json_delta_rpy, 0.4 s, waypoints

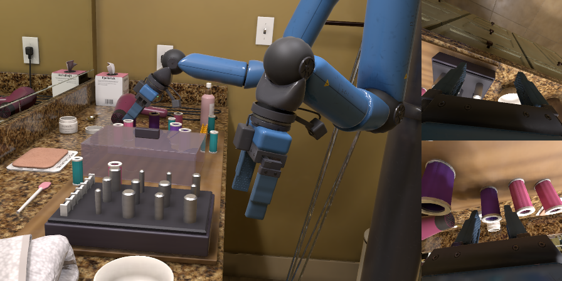R 659 -220 70, 59 -1 -80, 2 100 0, 47. L 314 409 114, 19 4 -98, -20 98 0, 94. Base. Camera 356 1045 399, 4 -96 -29, -100 -6 6

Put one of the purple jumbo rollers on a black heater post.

{"right": {"position": {"x": 0.1, "y": -0.4, "z": -2.3}, "grip": 0.30}, "base": {"forward": 0.1, "left": 0.1, "turn_left": 0.0}}
